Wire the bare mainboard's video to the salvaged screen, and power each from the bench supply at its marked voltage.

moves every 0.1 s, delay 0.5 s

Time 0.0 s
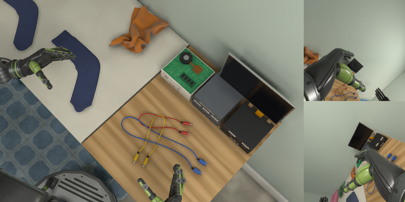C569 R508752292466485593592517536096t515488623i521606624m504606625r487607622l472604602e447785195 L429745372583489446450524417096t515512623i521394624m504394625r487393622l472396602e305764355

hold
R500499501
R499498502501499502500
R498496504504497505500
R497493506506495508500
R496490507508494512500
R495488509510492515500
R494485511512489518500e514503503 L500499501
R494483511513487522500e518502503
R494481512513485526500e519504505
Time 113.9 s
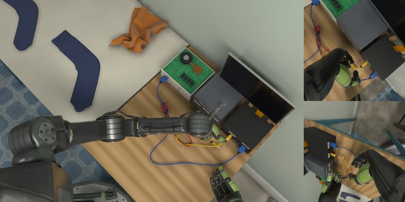C569 R561797304464515592520598492026t515526624i521567625m504567626r488568622l472570609e509757218 L562802334563570466533436430014t517473606i517432608m507456574r490460566l479461559e467776335

L497498497510515499500
L497498498510515498500
L497498498511516497500
L497498498511516497500
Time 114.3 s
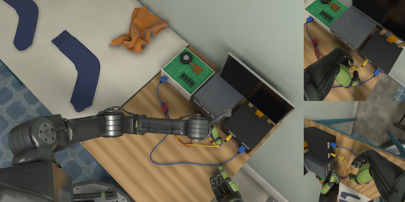C569 R561797304464515592520598492026t515526624i521567625m504567626r488568622l472570609e509757218 L561802333553577465516450415014t517473606i517432608m507456574r490460566l479461559e467775338

L497498497510515497500
L497498497510515496500
L497498497510515496500
L497499498510515495500
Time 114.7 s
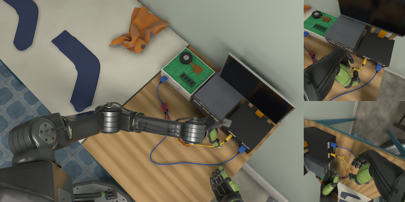C569 R561797304464515592520598492026t515526624i521567625m504567626r488568622l472570609e509757218 L560802332547581465495463407014t517473606i517432608m507456574r490460566l479461559e464774342

L497501498510515495500
L497504497509515495500
L497517497507511496500
L498528499504507497500
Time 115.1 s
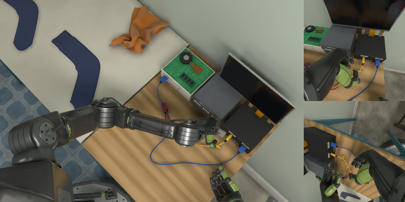C569 R561797304464515592520598492026t515526624i521567625m504567626r488568622l472570609e509757218 L559802332543585468471479406014t517473606i517432608m507456574r490460566l479461559e460774347

L499529499502504499500
L499522499
L499511498
L499503499
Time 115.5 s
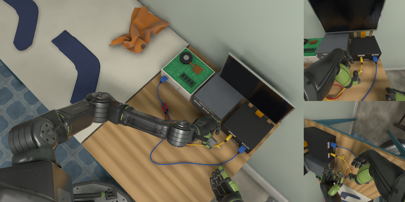C569 R561797304464515592520598492026t515526624i521567625m504567626r488568622l472570609e509757218 L558803331541586471450495414014t517473606i517432608m507456574r490460566l479461559e455774352

hold
hold
hold
hold
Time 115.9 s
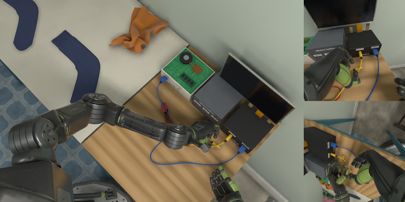C569 R561797304464515592520598492026t515526624i521567625m504567626r488568622l472570609e509757218 L558815331541587471444499417014t517473606i517432608m507456574r490460566l479461559e451776351

L500498499
hold
L500498499
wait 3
L495498505500504500500t500498499i500502499
L492499511500508500500t500493497i501507497m500500498r500499498l500500498
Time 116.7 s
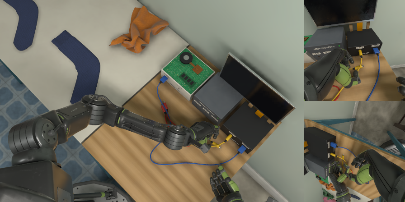C569 R561797304464515592520598492026t515526624i521567625m504567626r488568622l472570609e509757218 L558816331541586471444499417014t517473606i517432608m507456574r490460566l479461559e451776350

L489501516500512500500t500497499i500503499m499500500r500500499l500500499
L489503516500513500500t501493498i501506498m500500498r500500498l500500498
L491509512500509500500t500501501i500501501m500500501r500500501l500500501e491490516
L495515505500505499500t500503502i500498502m500500502e496497506
L499516499500500500500i499496502
L502513496500496500500
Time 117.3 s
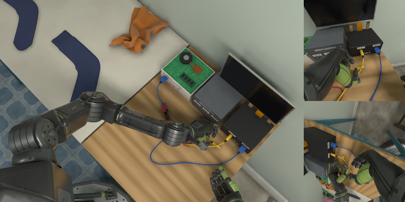C569 R561797304464515592520598492026t515526624i521567625m504567626r488568622l472570609e509757218 L556816334540587469440499420010t517471605i518435606m507456573r490460566l479461559e449775354

L505507493500492500500
L507502490500489500500
L508500489500488500500
L509500489500489500500
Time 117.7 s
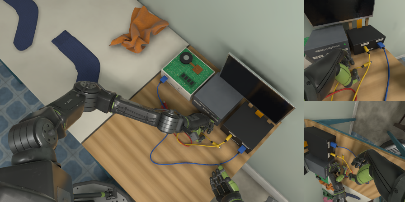C569 R561797304464515592520598492026t515526624i521567625m504567626r488568622l472570609e509757218 L553820339535586464429499429006t518469605i518437607m506457573r490460566l479461559e444771360

L509500490501492500500t500501500
L509500491501496500500
L508500493
L506500494
